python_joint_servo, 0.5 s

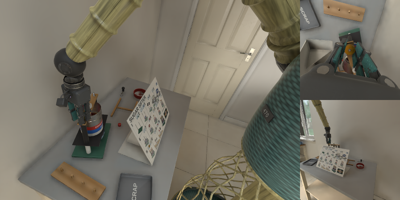R joints 126 -19 10 84 5 -39 122, 808 53 269, 1 1 -100, 96 -26 0, 27. Torso joints 798. Base. Camera 488 408 720, 12 -78 -61, -96 -26 14
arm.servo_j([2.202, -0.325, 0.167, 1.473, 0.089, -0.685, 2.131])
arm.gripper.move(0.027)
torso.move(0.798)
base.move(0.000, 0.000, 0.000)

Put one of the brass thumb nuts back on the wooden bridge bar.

arm.servo_j([2.200, -0.324, 0.168, 1.473, 0.087, -0.683, 2.124])
arm.gripper.move(0.042)
